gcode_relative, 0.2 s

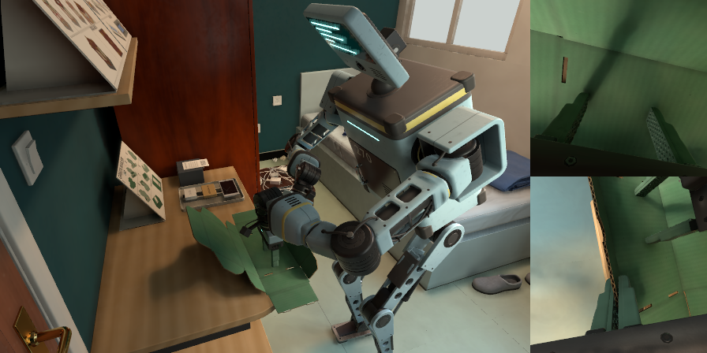R 375 -74 790, 57 39 -73, 78 2 62, 3. L 467 25 775, 0 1 -100, 3 -100 -1, 70. Base. Camera 709 795 1517, -25 -84 -49, -95 31 -3

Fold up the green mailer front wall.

T1 G91 G1 X2.5 Y0.3 Z2.5 A0.0 B3.7 C-0.3 S0.4
T2 G91 G1 X0.9 Y12.8 Z27.5 A0.0 B-0.1 C0.2 S29.8
